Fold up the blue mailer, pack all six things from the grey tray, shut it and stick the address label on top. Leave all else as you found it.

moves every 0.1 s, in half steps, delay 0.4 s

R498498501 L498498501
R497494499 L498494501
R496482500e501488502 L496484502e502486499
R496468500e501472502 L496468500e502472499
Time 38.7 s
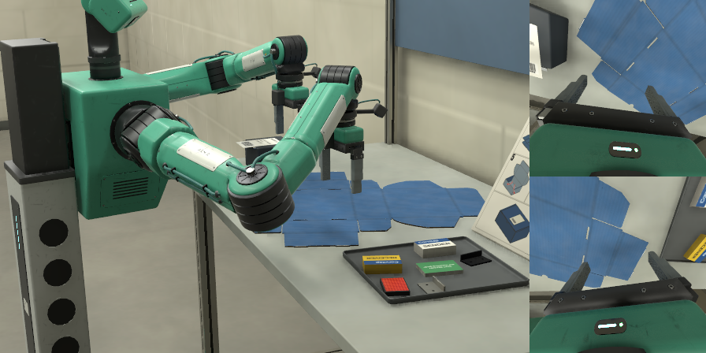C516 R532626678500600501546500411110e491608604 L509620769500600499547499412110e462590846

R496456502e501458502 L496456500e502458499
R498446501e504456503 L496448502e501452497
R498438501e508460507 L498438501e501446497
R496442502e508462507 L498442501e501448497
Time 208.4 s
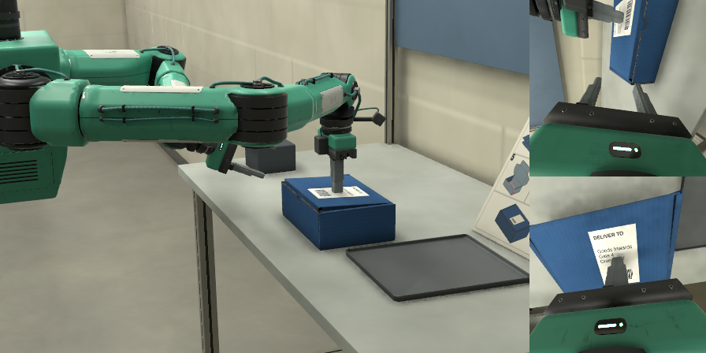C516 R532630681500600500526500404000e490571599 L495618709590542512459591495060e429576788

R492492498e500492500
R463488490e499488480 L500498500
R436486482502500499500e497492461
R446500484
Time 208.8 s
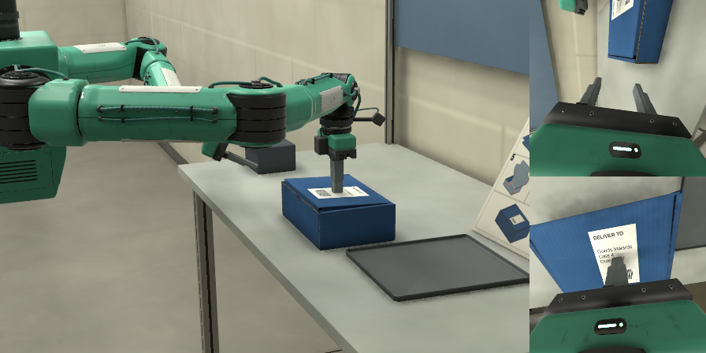C516 R532630681500600500526500404000e490571599 L492617720588546508454589495060e416571801

R472516490
R493522499
R497526499
R497528499
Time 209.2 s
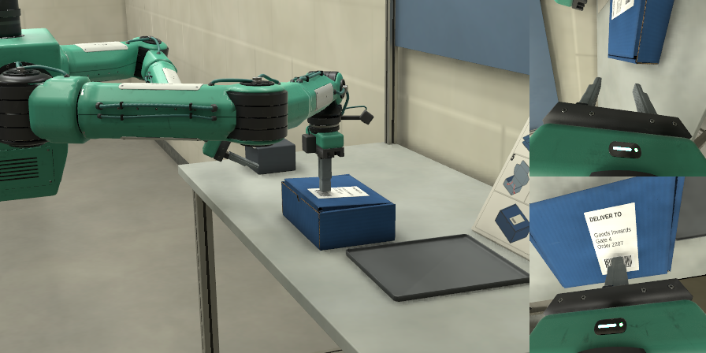C516 R523628679500600500527500404000e490569594 L492617720588547508454589495060e416571801

R497522499
R498492496
R500460491500500500514
R508434468502500495513 L497496499
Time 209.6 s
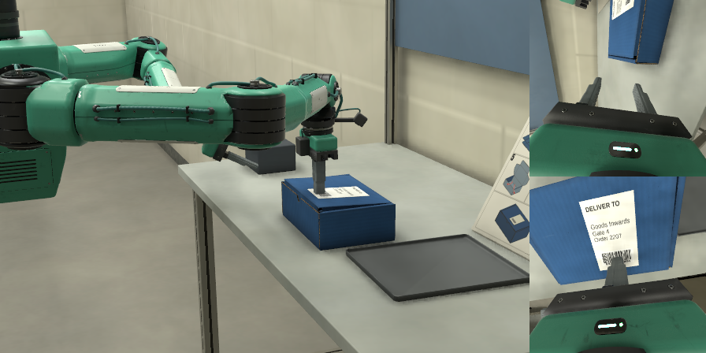C516 R522629679501600501526500404000e490570592 L492617720588546508454589495060e416571801

R512428442502500492528e491462448 Le500498500
R518438423503500489500
R524450413502500487517
R527454411502500487500
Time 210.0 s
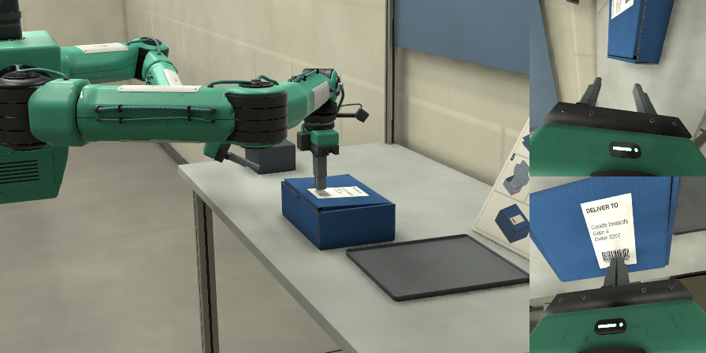C516 R523625678500600500526500404012e490569591 L493618720588547508454588495060e416571801

R524456410503500489515
R523454411503500489500e470484427
R521456416502500490500e471484436
R513472448501500493500e483492464
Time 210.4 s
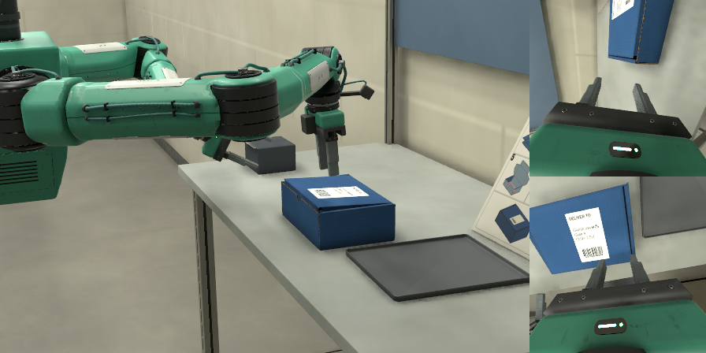C516 R527613661509600502527500404044e486563577 L492617720588546508454589495060e416571801

Re494498489
hold
hold
hold
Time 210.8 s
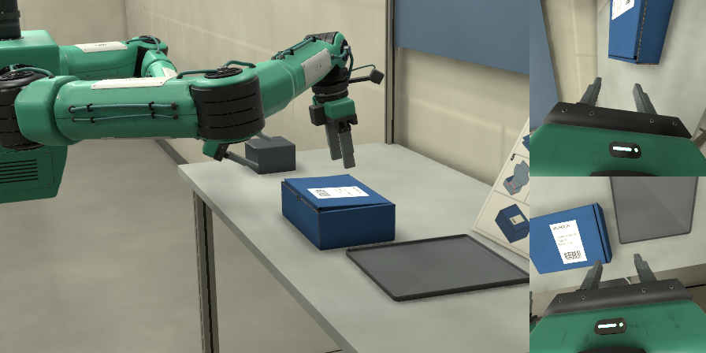C516 R532604643516599505527500404059e480559561 L492617720588546508454589495060e416571801

hold
hold
R497498499
hold
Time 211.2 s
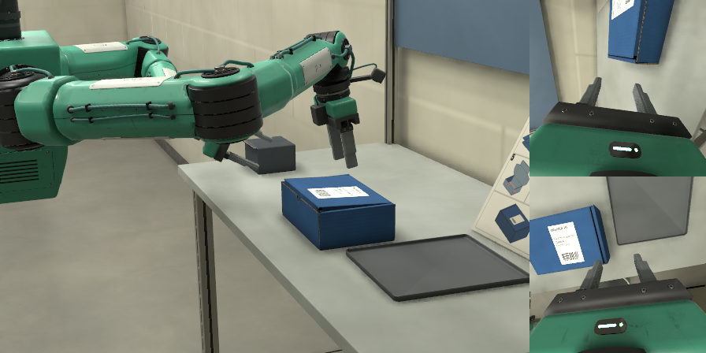C516 R532604643517599505527500404059e479559559 L493617720588547508454589495060e416571801

hold
R482514534497500504485
R469532569498500508470
R461540589497500511500 L496500502
R462538586498500513478
R460538583498500513500e527514576
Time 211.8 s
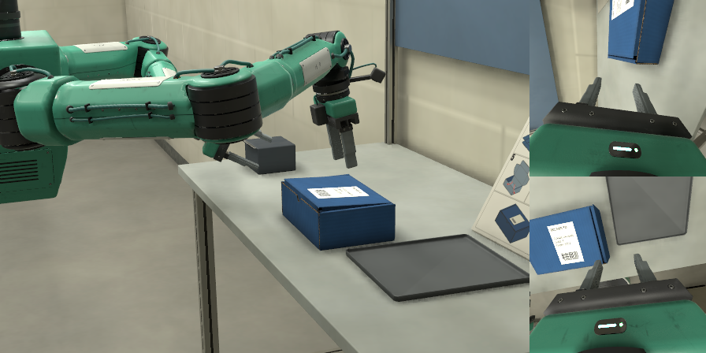C516 R532604642517598505527500404059e479559559 L493617720588546508454589495060e416571801

R459538581497500511486e524510578
R462540577497500511500
R465546571498498510500
R479552545
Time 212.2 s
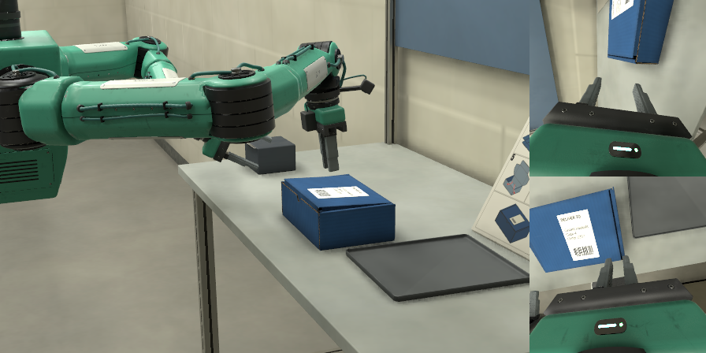C516 R526611659509600502527500404014e485562572 L492617720588547508454589495060e416571801

R489556517501500502500
R496542502
R496528497
R497516499
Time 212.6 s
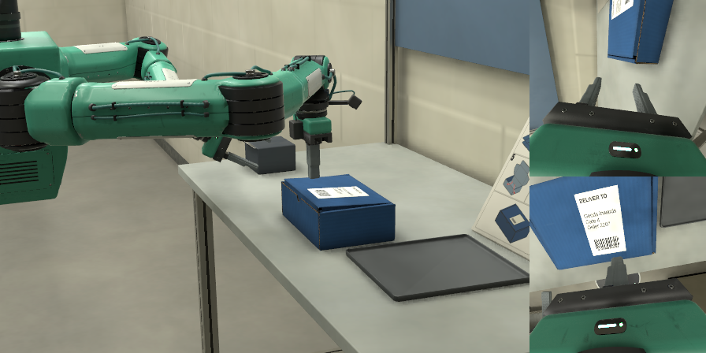C516 R518620675501600500527500404000e489565587 L492617720588546508454589495060e416571801

R497520499
R497522499 L500500500501500502500
hold
hold
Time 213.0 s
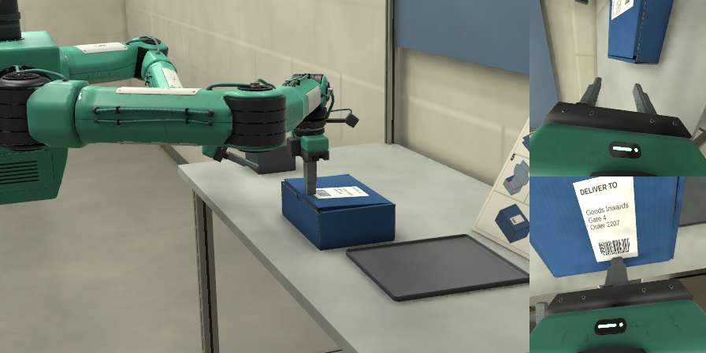C516 R517629677500600500527500404000e489570589 L492617720588546508454589495060e416571801

hold
hold
R497494499 L517506502487502509482
R499472494502500499500 L535514502474504519464
